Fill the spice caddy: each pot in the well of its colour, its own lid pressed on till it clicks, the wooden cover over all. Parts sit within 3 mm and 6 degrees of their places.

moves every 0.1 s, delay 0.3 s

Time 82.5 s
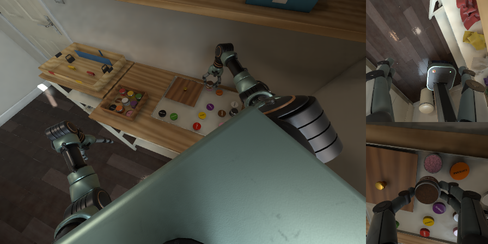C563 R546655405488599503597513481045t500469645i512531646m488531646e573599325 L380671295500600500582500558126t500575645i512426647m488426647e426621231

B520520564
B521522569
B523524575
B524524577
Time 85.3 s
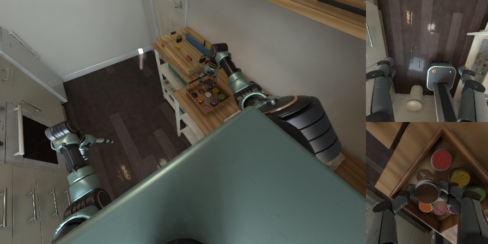C563 R538656405488599503597513481045t500469645i512531646m488531646e567601326 L380672295500600500582500558126t500575645i512426647m488426647e426621231

hold
hold
R499506502
R498514505500500499500
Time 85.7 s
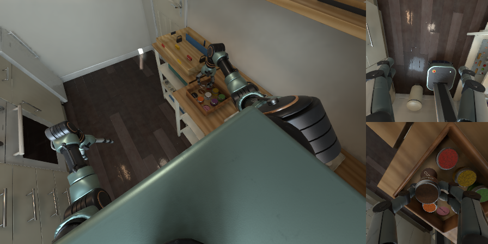C563 R535656405488599503597512481045t500469645i512531646m488531646e565601327 L380671295500600500582500558126t500575645i512426647m488426647e426621230

R498519504
R499521501
R500520499
R500516498
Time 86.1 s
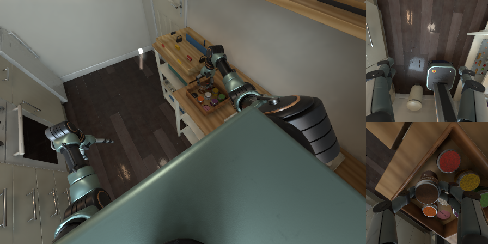C563 R535660407488599502598512481045t500469645i512531646m488531646e562601328 L380672295500600500582500558126t500575645i512426647m488426647e426621231

R500511498
R500507498
R500505498
R500503499
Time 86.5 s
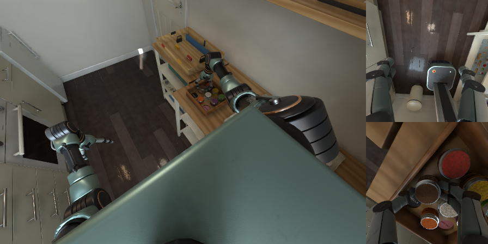C563 R535669407489599502598512481045t500469645i512531646m488531646e558602328 L380672295500600500582500558126t500575645i512426647m488426647e426621230

hold
hold
Rt500508499i500494499m500494499
R500498498t500503500i500498500m500498500
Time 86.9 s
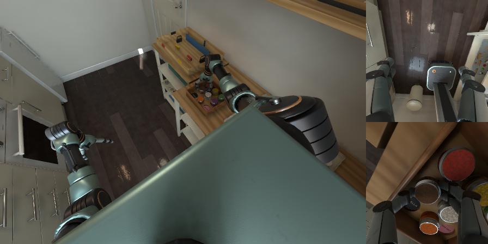C563 R535671408489599502598512481045t500468645i512531646m488531646e557602328 L380672295500600500582500558126t500575645i512426647m488426647e426621231

Rt500499500i500501500m500501500
R500497499t500498500i500502500m500502500
Rt500497500i500503500m500503500
R500496498i500503500m500503500
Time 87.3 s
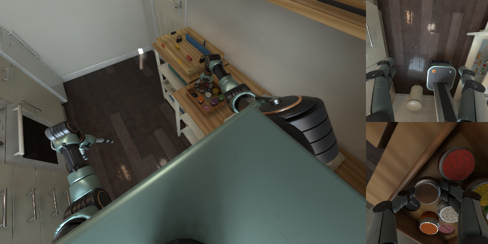C563 R535671407489599502598512481046t500467646i512531646m488531646e557602328 L380672295500600500582500558126t500575645i512426647m488426647e426621231

R500489498
R500481498
R501469498
R505461496500499500500t500499500
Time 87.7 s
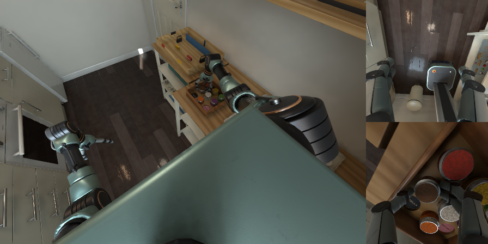C563 R535670407489599502598511481052t500465646i512534646m488534646e557602328 L380672295500600500582500558126t500575645i512426647m488426647e426621230

R518471488500493500500
R531488479499485500500
R537497475499476501500
R537498476500469501500
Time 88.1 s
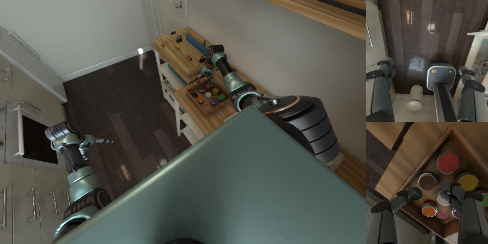C563 R537657407489599503598512483054t500464646i512535646m488535646e563601328 L380672295500600500582500558126t500575645i512426647m488426647e426621230

R536499477500465501500
R535499477499465500500
R535500476499464500500
R534500477500465500500
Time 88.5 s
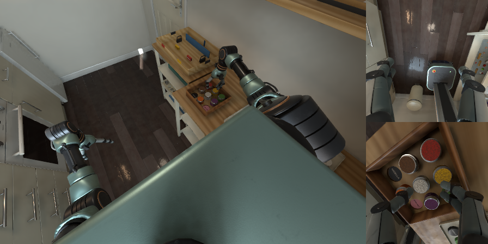C563 R552656397488599498597512522054t500464646i512535646m488535646e580599322 L380671295500600500582500558126t500575645i512426647m488426647e426621231

R529501480500471500500
R521501485499479500500
R511500492499489501500
R504499497500496500500
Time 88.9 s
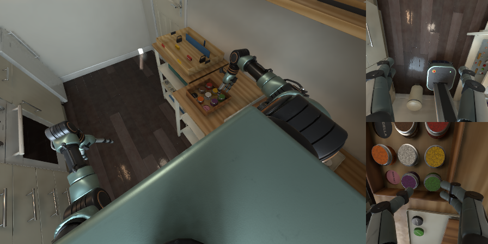C563 R567657387491599492573512567054t500464646i512535646m488535646e595591317 L380672295500600500582500558126t500575645i512426647m488426647e426621231

R500499498
hold
hold
B498499494
